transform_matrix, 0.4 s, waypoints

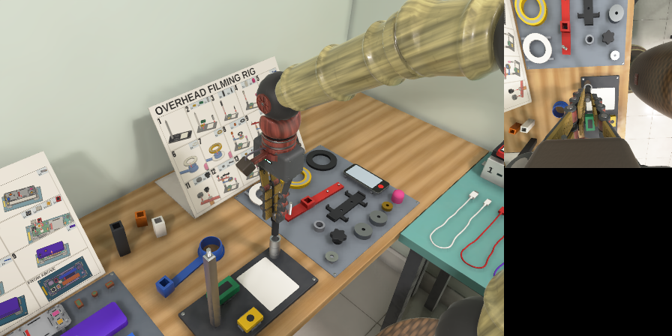R 464 -20 153, 0 -1 -100, -100 0 0, 12. Base. Camera 32 440 795, 57 -52 -64, -67 -74 0
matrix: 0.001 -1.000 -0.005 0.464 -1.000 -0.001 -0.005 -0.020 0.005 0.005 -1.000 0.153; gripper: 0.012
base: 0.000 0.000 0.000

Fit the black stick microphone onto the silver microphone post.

matrix: 0.001 -1.000 0.000 0.463 -1.000 -0.001 -0.001 -0.020 0.001 0.000 -1.000 0.146; gripper: 0.000
